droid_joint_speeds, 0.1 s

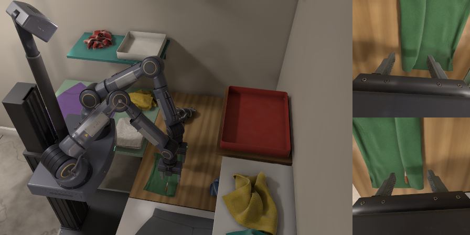R joints -56 85 -54 89 -122 -47 81, 472 1 806, 0 -1 -100, 100 -6 0, 70. L joints 2 60 10 97 -52 38 -44, 478 123 806, 0 0 -100, -100 6 0, 70. Torso joints 568. Base. Camera 681 -927 2154, -13 70 -70, 99 16 -2

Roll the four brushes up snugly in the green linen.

[-0.10, -0.01, 0.05, 0.14, 0.09, 0.16, -0.04, 0.36, -0.07, -0.05, -0.12, 0.17, -0.12, -0.21, 0.17, 0.36, 0.000, 0.000, 0.000, 0.00]
